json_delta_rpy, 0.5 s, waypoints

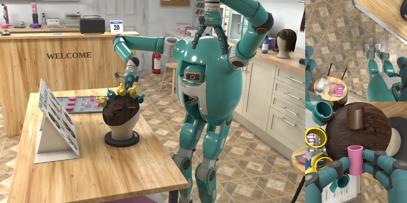R 536 -110 211, 68 52 -52, -25 -51 -83, 16, tips 0 -17 145, 12 16 146, -12 16 147. L 468 315 497, 0 0 -100, 0 -100 0, 126, tips 0 75 145, 12 -74 147, -12 -74 147. Base. Camera 1563 1024 722, -69 -64 -34, -69 73 2

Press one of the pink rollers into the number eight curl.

{"right": {"position": {"x": -4.4, "y": -3.7, "z": 2.8}, "rotation": {"roll": 0.1, "pitch": 0.0, "yaw": -0.1}, "grip": 0.25, "thumb": {"thumb_x": 0.0, "thumb_y": -10.1, "thumb_z": 0.4}, "index": {"index_x": 0.0, "index_y": 9.8, "index_z": 0.3}, "middle": {"middle_x": 0.0, "middle_y": 10.9, "middle_z": -0.1}}, "left": {"position": {"x": -0.1, "y": -0.3, "z": -0.5}}}
